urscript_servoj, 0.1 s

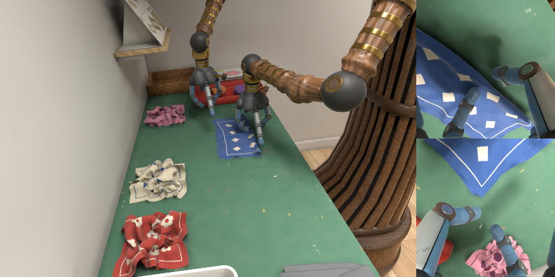R joints 30 84 -122 89 84 -58 56, 683 -148 100, 0 0 -100, 99 10 0, 29, tips 0 -24 179, 146 0 157, 0 25 179, -146 0 157. L joints 38 41 -103 103 39 -92 71, 498 7 26, 0 1 -100, -100 -1 0, 36, tips 0 28 179, 146 0 157, 0 -28 179, -146 0 157. Torso joints 478. Base. Camera 706 1048 644, -1 -85 -52, -99 7 -10
servoj([0.5321, 1.4703, -2.1330, 1.5556, 1.4609, -1.0081, 0.9823]) # right
rq_move(217) # right
set_thumb([0.000, -0.024, 0.179]) # right
set_index([0.146, 0.000, 0.157]) # right
set_middle([0.000, 0.025, 0.179]) # right
set_ring([-0.146, 0.000, 0.157]) # right
servoj([0.6712, 0.7087, -1.8020, 1.8041, 0.6764, -1.6043, 1.2342]) # left
rq_move(208) # left
set_thumb([0.000, 0.028, 0.179]) # left
set_index([0.146, 0.000, 0.157]) # left
set_middle([0.000, -0.028, 0.179]) # left
set_ring([-0.146, 0.000, 0.157]) # left
set_torso([0.478])
set_base([0.000, 0.000, 0.0000])

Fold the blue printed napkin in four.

servoj([0.5322, 1.4693, -2.1330, 1.5542, 1.4618, -1.0086, 0.9792]) # right
set_ring([-0.146, 0.000, 0.158]) # right
servoj([0.6738, 0.7039, -1.8080, 1.7955, 0.6679, -1.5913, 1.2299]) # left
set_thumb([0.000, 0.027, 0.179]) # left
set_base([0.000, 0.000, 0.0001])
